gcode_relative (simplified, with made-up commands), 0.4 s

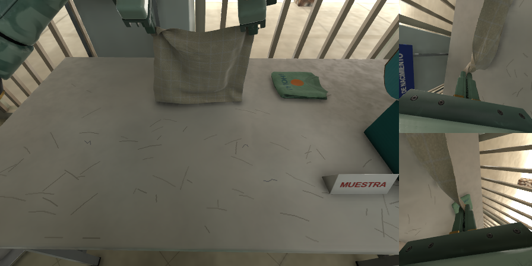R 688 -126 237, 53 -31 -79, 83 1 55, 2. L 687 116 240, 56 -1 -83, -83 1 -56, 2. Base. Head 0 50. Camera 215 0 414, 64 0 -77, 0 -100 0

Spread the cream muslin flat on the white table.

T1 G91 G1 X-35.4 Y-0.1 Z-40.3 A0.7 B1.7 C0.5 S0.0
T2 G91 G1 X-35.5 Y0.8 Z-40.8 A0.0 B1.9 C0.0 S0.0
